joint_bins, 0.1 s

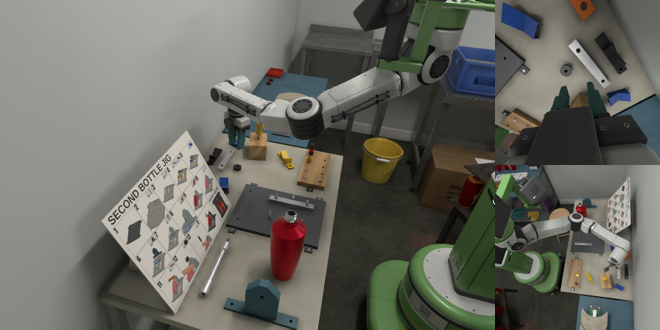R joints -40 67 85 73 -66 -88 -91, 876 -6 100, -1 0 -100, 86 -51 0, 36. Torso joints 497. Base. Camera 530 1092 797, 22 -79 -57, -96 -29 4

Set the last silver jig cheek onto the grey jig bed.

132 126 125 120 130 129 117 99 128 128 128 128
